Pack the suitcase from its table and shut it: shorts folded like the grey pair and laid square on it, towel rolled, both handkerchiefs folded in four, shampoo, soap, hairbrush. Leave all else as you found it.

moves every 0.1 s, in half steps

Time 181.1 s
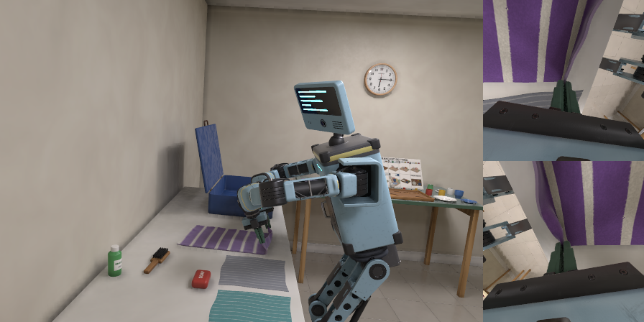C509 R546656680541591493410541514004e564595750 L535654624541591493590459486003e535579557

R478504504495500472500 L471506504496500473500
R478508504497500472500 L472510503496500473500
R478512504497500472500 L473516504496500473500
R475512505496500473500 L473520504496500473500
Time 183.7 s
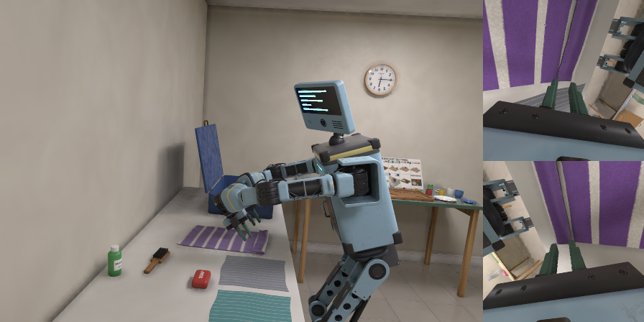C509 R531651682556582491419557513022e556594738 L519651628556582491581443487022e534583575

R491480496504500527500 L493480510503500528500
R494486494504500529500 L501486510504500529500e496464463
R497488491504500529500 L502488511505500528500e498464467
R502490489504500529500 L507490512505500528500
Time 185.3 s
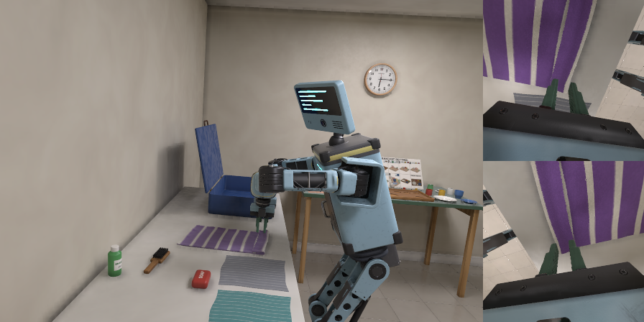C509 R539646673500600500401500516023e559587747 L533646635500600500599500484022e533567561

R501512498500500500540 L500512500500500500540
R502524501502500501533 L501526498500500500539e498508506
R502540501501500503500 L500540500501502503500
R503550499499500504500 L500550500499502504500
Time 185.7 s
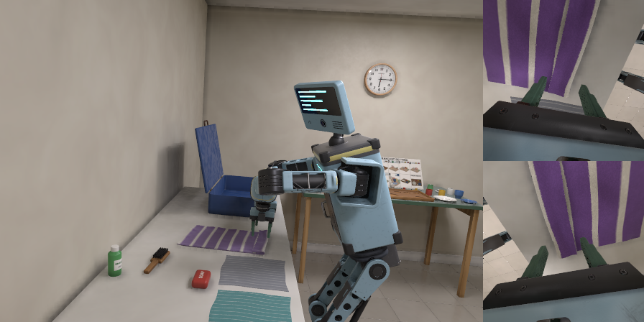C509 R540652673499600500401499516063e560590747 L533652635499600500599501483063e533569562

R503554499499502504500 L502556501499502504500
R502552501502502504500 L501554498
R502544501 L501542498501500503500
R503532499501500503500 L500530500
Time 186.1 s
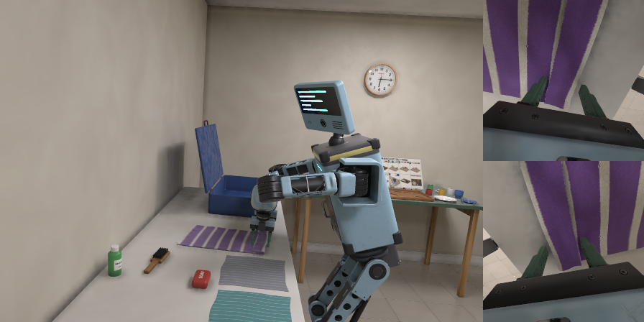C509 R540662673497600501402497517063e561596746 L534662635497600500598503483063e533576564

R500516500 L500516500
R500504500 L500506500502500501500
L500500500
hold
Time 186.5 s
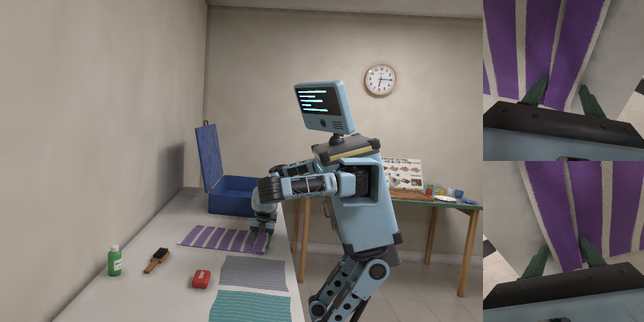C509 R540664672496600501402496517063e562597746 L534664635496600501598504483063e534578564

hold
R500504500 L500504500
R500508500 L500508500
R500510500 L500508500
R500510500 L500508500
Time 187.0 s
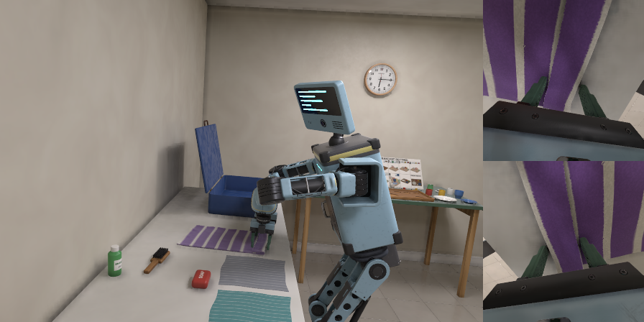C509 R540665672496600501402496517063e562598746 L534665635496600501598504483063e534578564

R500508500 L500508500
R502508501 L500508500
L500506500
R502510501
hold
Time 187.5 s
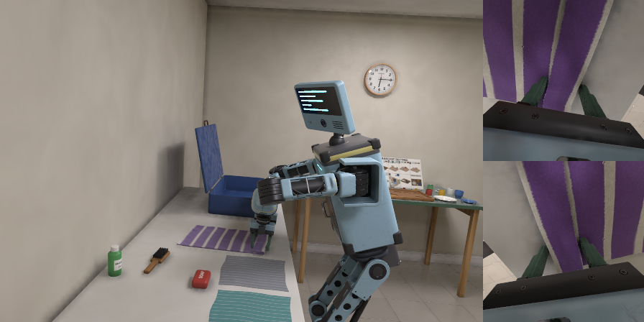C509 R540666672496600501402496517063e562598746 L534666635495600501598505483063e534579564

hold
R500508500500500500495 L500504500500502500495
R500508500501500503500 L500504500499502502500
R499508502501500506495 L500504500501500503500
L500504500501500503495
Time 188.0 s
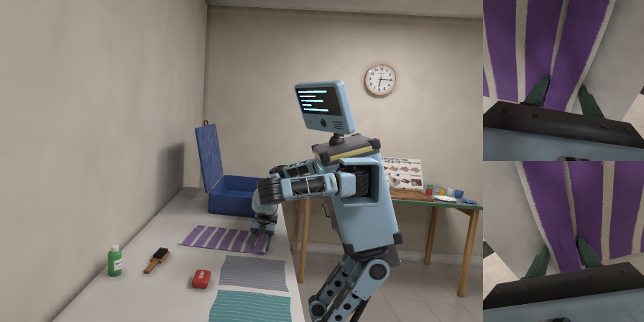C509 R541666672495600501402495517054e562598746 L534666635494600501598506482058e534579564

R496508502501502503495 Le499494504
L496504499500500500495
R493508503501500503495
L497504501500500500495
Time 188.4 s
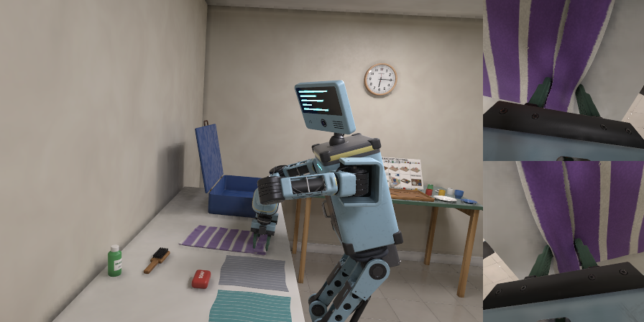C509 R541666672494600501402494517045e562598746 L534666635493600501598507482049e534578564

R493508503501502503495
L497504501500500500495
R494508501502500501495
L498504499500500500495
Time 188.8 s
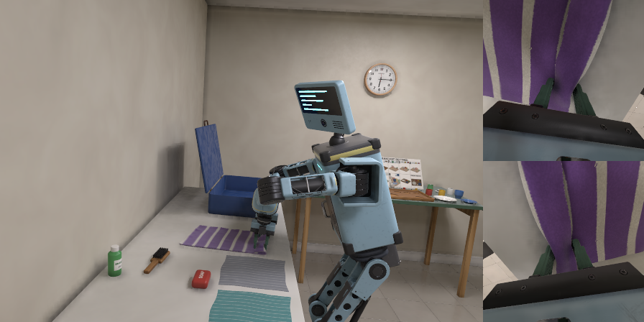C509 R541666672494600501402494517036e562598745 L534666635493600501598507482039e534578564

R496508502500502500495
R496508502499502502500 L500504500498500499495
R499508502500500500495
L501504498501500498495
